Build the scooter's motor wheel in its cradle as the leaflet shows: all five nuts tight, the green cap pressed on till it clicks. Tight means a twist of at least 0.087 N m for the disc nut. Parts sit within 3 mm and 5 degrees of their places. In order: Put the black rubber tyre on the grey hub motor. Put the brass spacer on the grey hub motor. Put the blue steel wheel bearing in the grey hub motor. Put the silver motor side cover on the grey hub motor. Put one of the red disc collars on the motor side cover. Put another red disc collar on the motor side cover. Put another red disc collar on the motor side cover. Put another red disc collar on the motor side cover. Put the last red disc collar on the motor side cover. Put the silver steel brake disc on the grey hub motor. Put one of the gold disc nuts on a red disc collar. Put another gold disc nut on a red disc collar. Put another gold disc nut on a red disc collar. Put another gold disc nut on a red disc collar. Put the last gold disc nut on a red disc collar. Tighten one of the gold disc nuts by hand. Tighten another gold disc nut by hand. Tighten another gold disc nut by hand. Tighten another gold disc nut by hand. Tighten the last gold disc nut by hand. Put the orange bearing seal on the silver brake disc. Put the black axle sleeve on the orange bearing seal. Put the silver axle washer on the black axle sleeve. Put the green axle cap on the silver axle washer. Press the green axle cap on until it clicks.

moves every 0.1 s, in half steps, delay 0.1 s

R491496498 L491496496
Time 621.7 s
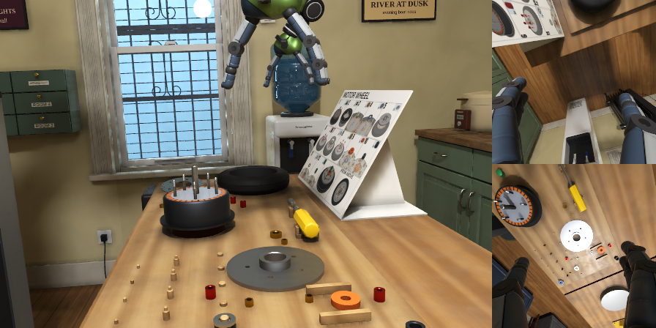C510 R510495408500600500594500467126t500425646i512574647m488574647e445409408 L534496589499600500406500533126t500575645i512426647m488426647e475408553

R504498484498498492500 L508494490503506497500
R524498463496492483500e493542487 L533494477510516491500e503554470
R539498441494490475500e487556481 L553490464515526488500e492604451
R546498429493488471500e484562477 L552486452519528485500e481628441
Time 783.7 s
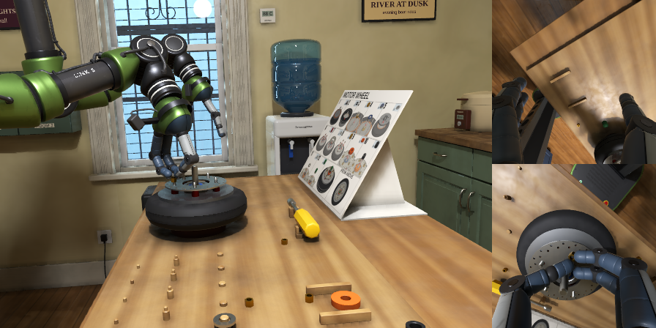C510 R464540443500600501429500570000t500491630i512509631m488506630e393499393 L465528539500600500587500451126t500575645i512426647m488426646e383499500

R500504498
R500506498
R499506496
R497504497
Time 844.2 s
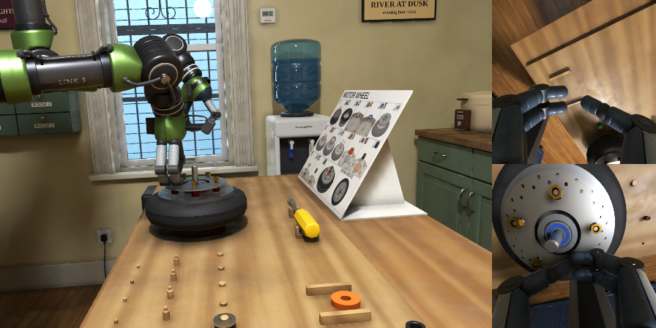C510 R464544443499600498473498404000t500492627i512505629m488504628e383484384 L465528539500600500591500459016t500517629i512484631m488485631e379484497

R501498498505560497500
R499500496
hold
hold
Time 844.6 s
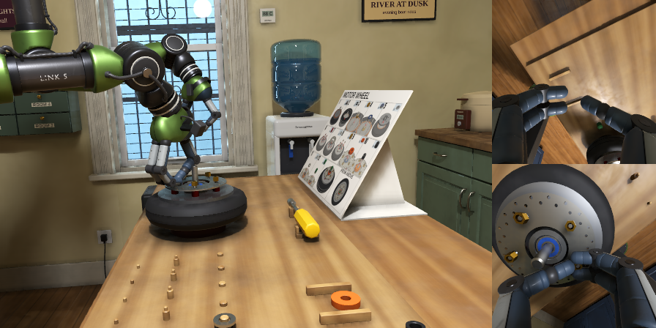C510 R464544443499600500441500419000t500492627i512504629m488504628e381484382 L465528539500600500591500459016t500517629i512484631m488485631e379484497

R497500497500500498500
hold
hold
hold
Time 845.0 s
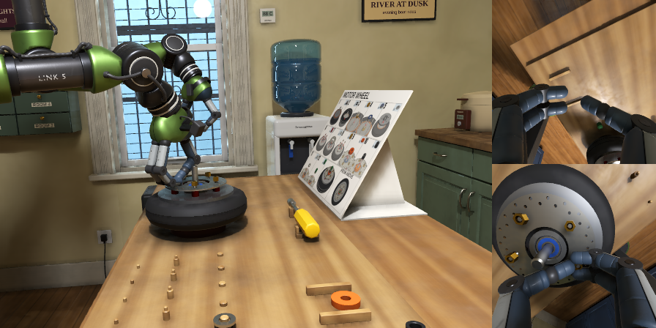C510 R464544443500600500441500419000t500492627i512504629m488504628e381484382 L465528539500600500591500459016t500517629i512484631m488485631e379484497

R497496495t500504498m500499500
R497492495500494500500t500501500i500502500m500502501
R497492495500458500500t500496502i500506501m500507502
R495494495500418500500t500495502i500508502m500508502
R495496497500382500500t500495502i500507502m500508502
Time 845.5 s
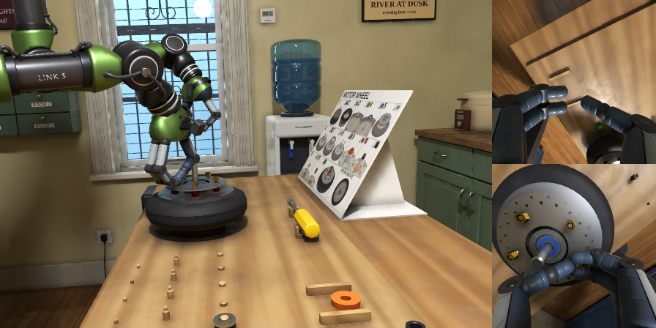C510 R464543443500600500450500413001t500490629i512507629m488507629e382484383 L465528539500600500591500459016t500517629i512484631m488485631e379484497

R496498499500362500500t500496501i500505501
R498498500502354501500t500498500i500502500m500502500
R496498501502350501500m500499500
R496498499502350501500i500499500m500499500
